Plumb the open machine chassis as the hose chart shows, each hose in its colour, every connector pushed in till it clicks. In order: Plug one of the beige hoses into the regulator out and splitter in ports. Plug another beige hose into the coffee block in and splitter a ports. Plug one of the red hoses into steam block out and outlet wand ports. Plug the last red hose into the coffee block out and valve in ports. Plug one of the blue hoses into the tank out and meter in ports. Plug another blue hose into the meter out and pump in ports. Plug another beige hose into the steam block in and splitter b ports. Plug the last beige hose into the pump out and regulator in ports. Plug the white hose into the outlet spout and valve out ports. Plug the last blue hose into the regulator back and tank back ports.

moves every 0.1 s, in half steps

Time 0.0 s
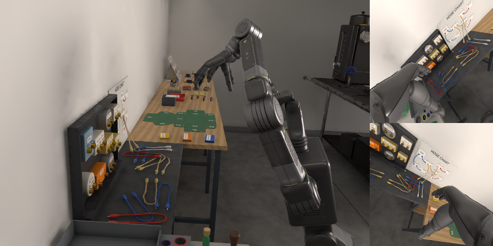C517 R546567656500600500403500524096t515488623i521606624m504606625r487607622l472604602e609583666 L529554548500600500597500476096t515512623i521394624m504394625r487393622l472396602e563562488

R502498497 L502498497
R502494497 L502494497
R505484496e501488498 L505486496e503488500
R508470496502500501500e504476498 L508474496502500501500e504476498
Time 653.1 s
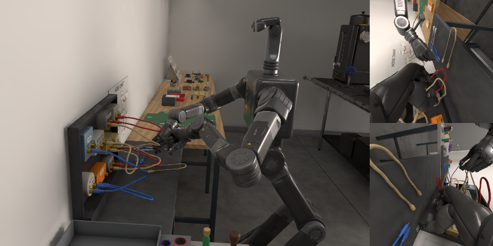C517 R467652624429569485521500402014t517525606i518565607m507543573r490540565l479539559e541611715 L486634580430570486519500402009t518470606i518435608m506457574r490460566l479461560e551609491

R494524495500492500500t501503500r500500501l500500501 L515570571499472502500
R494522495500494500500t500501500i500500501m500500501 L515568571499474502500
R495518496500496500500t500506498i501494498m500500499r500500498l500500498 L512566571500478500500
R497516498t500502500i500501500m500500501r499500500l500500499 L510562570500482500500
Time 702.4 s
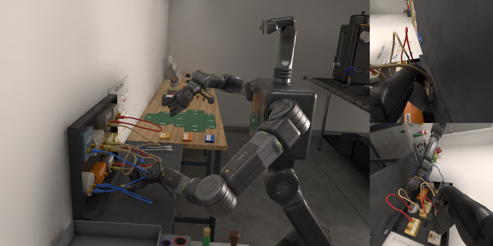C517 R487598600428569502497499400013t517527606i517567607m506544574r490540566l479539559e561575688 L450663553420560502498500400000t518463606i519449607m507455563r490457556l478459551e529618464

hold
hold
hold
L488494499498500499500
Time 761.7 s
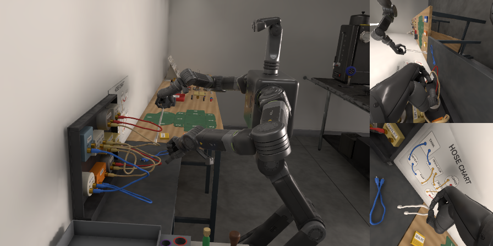C517 R474613683485595527402489485000t516537607i519551608m507545563r490543556l478542550e552585735 L488633559430570515480500402010t517471606i518435608m507456574r490460566l479461560e566578474

hold
hold
hold
hold
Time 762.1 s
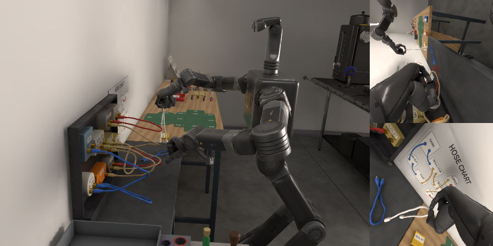C517 R474613683485595527402489485000t516537607i519551608m507545563r490543556l478542550e552585735 L488633559430570514480500402010t517471606i518435608m507456574r490460566l479461560e566578474

hold
hold
hold
hold
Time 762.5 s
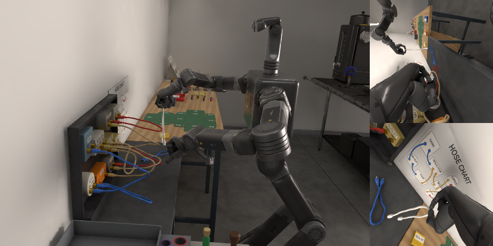C517 R474613683485595527402489485000t516537607i519551608m507545563r490543556l478542550e552585735 L488633559430570514480500402010t517471606i518435608m507456574r490460566l479461560e566578474

hold
hold
hold
hold
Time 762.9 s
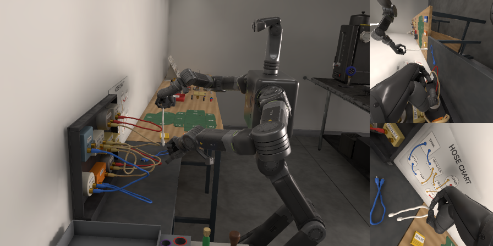C517 R474613683485595527402489485000t516537607i519551608m507545563r490543556l478542550e552585735 L488633559430570514480500402010t517471606i518435608m507456574r490460566l479461560e566578474

hold
hold
hold
hold
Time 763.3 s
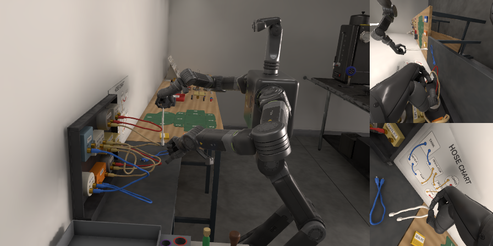C517 R474613683485595527402489485000t516537607i519551608m507545563r490543556l478542550e552585735 L488633559430570514480500402010t517471606i518435608m507456574r490460566l479461560e566578474

R494494485
R483488465
R472482444496498502500
R464480431490498503500
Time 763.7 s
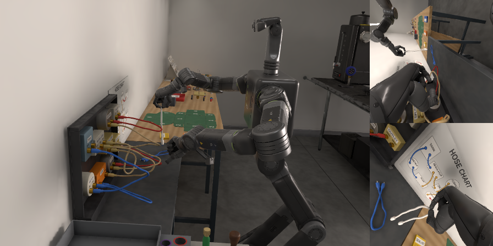C517 R470611677485595525402488484000t516537607i519551608m507545563r490543556l478542550e546586731 L488633559430570514480500402010t517471606i518435608m507456574r490460566l479461560e566578474

R460480423486496505500
R460480420484494505500
R459484417482492507500e453508455
R459488417480492507500e458508456
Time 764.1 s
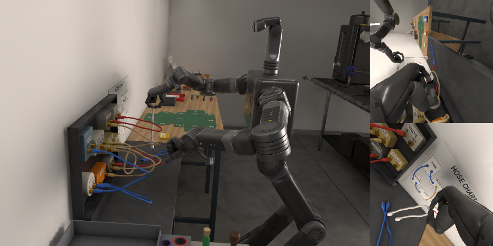C517 R462607660481597514403484482000t516537607i519551608m507545563r490543556l478542550e535589721 L488633559430570514480500402010t517471606i518435608m507456574r490460566l479461560e566578474

R458492419478490509500
R458496419477490508500t502511494i502491494
R458502419478490506500t502513493i502489493
R461508419480490507500t503514492i503488492
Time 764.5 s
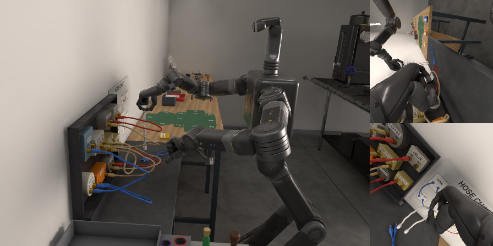C517 R452607642476597498405476479000t516537607i519551608m507545563r490543556l478542550e527592712 L488633559430570515480500402010t517471606i518435608m507456574r490460566l479461560e566578474

R462516420482492507500t503516490i503486490
R467526423484492505500t503517489i503485489
R481544431486494505500
R504556448492496504500i503484488e502536474
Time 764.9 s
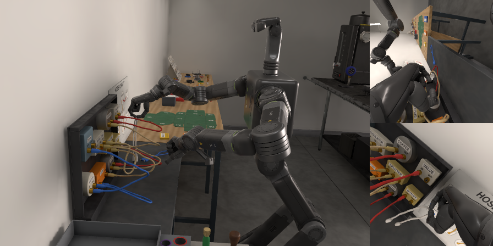C517 R445613625473595486407471476000t517537608i519551609m507545563r490543556l478542550e523598701 L488633558430570515480500402010t517471606i518435608m507456574r490460566l479461560e566578474

R539550477496498502500e516532505
R573532502t502514492i502488492e530528530
R588526515t502509495i502492495e539528539
R590530517t502510494i502491494e541528538
